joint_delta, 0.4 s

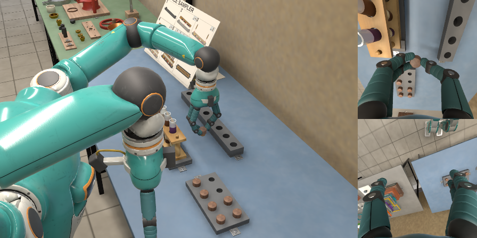R joints 38 147 11 107 -30 95 119, 328 -293 344, 0 0 -100, 0 100 0, 126, tips 0 -75 146, 12 74 147, -12 74 147. L joints 114 72 -79 100 -76 90 71, 508 220 121, -2 -1 -100, 96 29 -2, 12, tips 0 14 144, 12 -13 146, -12 -18 147. Torso joints 411. Base. Camera 336 -743 856, 8 81 -58, 99 -11 -1

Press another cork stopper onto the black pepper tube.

L483659530558528534407488t500470481i500525487m500529486 B500500500
